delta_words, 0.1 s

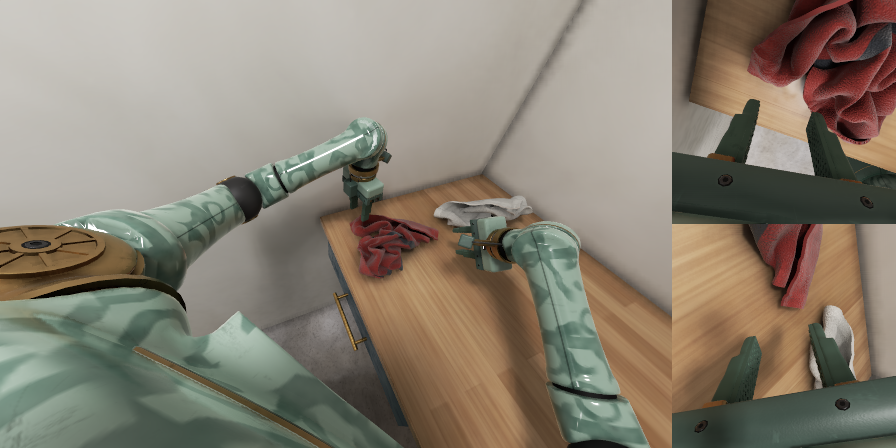R 320 462 348, -12 76 64, -14 -65 75, 45. L 65 443 440, 1 100 -1, 50 -1 -86, 45. Base. Head 34 49. Camera 1356, 0 75 66, 100 0 0

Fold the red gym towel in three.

R right 1 down 3 tipaway 1 ccw 1 close 5 L down 2 away 3 ccw 2 open 7 B500500500 E499500
